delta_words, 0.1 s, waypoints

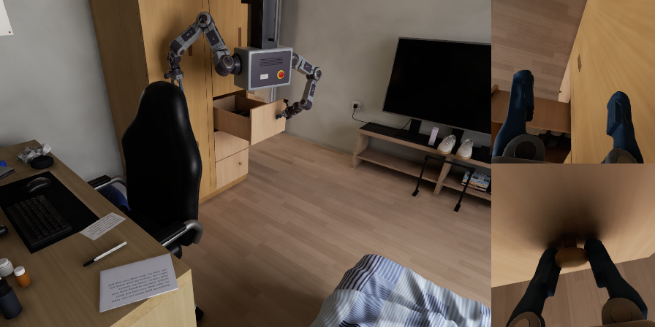R 253 730 2116, -61 57 55, 67 -1 74, 23. L -405 459 1818, 0 100 5, -76 -4 65, 72. Base. Camera 847, 1 47 88, 100 -1 0

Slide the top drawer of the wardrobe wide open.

R right 7 near 6 tipaway 0 close 23 L down 1 tipaway 0 B500500500
